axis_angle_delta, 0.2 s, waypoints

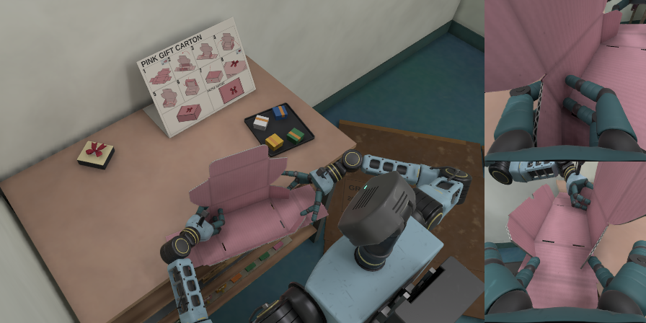R 387 -136 853, 19 91 -37, 98 -16 10, 112, tips 18 -95 112, 19 94 113, -19 45 132, -19 -50 131. L 514 87 827, 31 -87 -40, -95 -26 -18, 2, tips 19 7 128, 19 -11 128, -19 -11 129, -19 4 124. Base. Camera -102 502 2072, 46 -39 -79, -63 -78 2

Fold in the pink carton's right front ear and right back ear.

right position: 0.0 -0.2 -0.1; rotation: 0.02 0.00 1.00 2.5; thumb: 0.0 0.0 0.0; index: 0.0 0.0 0.0; middle: 0.0 -0.1 -0.2; ring: 0.0 0.0 -0.1
left position: 0.1 -0.1 -1.0; rotation: 0.69 0.62 0.37 0.4; gripper: 0.0; thumb: 0.0 -0.1 0.0; index: 0.0 0.7 -0.3; middle: 0.0 0.7 -0.3; ring: 0.0 0.0 0.1
base: 0.0 0.0 0.0
